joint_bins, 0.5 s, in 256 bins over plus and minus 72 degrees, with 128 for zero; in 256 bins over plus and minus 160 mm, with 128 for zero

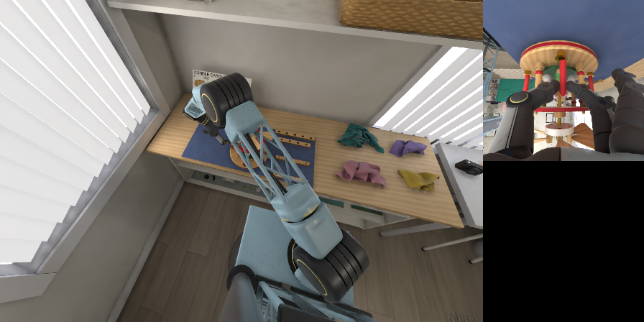R joints -51 62 1 73 -31 84 65, 586 443 116, 6 -72 -70, 100 4 4, 8, tips 0 -18 176, 30 96 176, 0 13 178, -30 97 176. Torso joints 523. Base. Camera 4 221 898, 49 13 -86, 26 -96 0

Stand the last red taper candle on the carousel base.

127 128 128 129 128 127 129 0 128 128 128 128 128 128 128 128 128 128 128 128 128 128 128 128
